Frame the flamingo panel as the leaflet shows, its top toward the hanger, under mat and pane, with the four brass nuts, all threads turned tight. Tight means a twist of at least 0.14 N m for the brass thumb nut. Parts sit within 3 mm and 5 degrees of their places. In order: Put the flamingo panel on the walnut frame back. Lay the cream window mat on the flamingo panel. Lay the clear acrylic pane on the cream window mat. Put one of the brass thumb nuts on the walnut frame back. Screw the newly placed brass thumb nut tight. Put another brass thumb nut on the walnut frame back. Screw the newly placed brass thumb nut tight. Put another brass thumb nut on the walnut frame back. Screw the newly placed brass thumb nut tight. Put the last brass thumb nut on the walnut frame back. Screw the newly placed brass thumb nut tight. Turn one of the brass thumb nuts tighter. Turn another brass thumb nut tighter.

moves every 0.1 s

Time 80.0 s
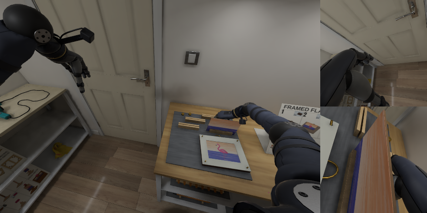C542 R603664385500600499415500552013t515534624i524561625m506563625r490540564l479539558e605583307 L426559353500600500529500404096t515512623i521394624m504394625r487393622l472396602e386547276

Rt501515495r500500497
Rm500492497r500500497l501500498
Rr500500497l500500498
Rr500500497l500500498
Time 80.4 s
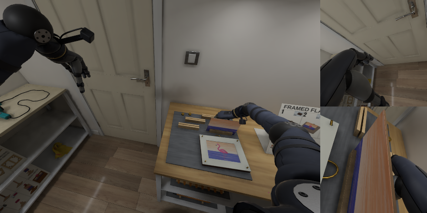C542 R603664385500600499415500552013t515534624i524561625m506563625r490540561l479539555e605583307 L426559353500600500529500404096t515512623i521394624m504394625r487393622l472396602e386547276

R500496500
R500489500r500501497l500501498
R500478500
R499467499
